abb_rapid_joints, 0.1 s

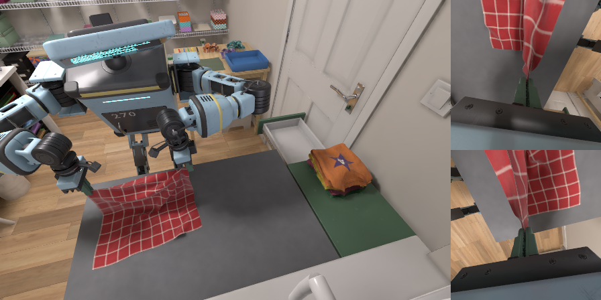R joints 114 43 -81 121 -91 96 -12, 429 -162 926, 2 1 -100, 100 -1 2, 2. L joints 127 43 -91 120 96 -99 -14, 426 195 959, 0 15 -99, -100 1 0, 3. Torso joints 385. Base. Camera 917 217 1553, -67 15 -73, 22 98 0
T_ROB_R: MoveAbsJ [113.6,42.6,-81.0,121.0,-91.1,96.2,-11.6], vmax, fine, tool0;
T_ROB_R: g_MoveTo 2.4;
T_ROB_L: MoveAbsJ [127.5,43.1,-91.3,120.4,95.9,-99.2,-13.5], vmax, fine, tool0;
T_ROB_L: g_MoveTo 2.8;
Set_torso [385.1];
Set_base [0.0,0.0,0.0];

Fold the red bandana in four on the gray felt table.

T_ROB_R: MoveAbsJ [113.7,42.6,-80.5,121.0,-89.0,96.9,-11.2], vmax, fine, tool0;
T_ROB_R: g_MoveTo 0.0;
T_ROB_L: MoveAbsJ [127.5,42.9,-91.1,120.5,97.3,-99.8,-13.3], vmax, fine, tool0;
T_ROB_L: g_MoveTo 5.2;
Set_base [0.1,-0.1,0.0];
